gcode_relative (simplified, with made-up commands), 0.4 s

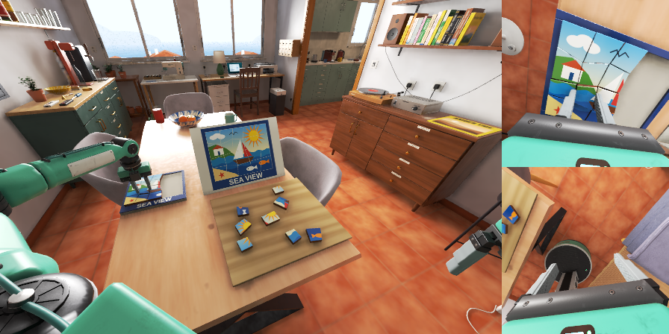R 425 -285 253, 0 0 -100, 0 -100 0, 110. L 476 718 39, 0 0 -100, 78 -62 0, 37. Base. Camera 134 37 578, 74 34 -58, 41 -91 0

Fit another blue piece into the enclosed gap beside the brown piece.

T2 G91 G1 X0.0 Y0.0 Z0.0 A0.0 B0.0 C0.0 S51.7
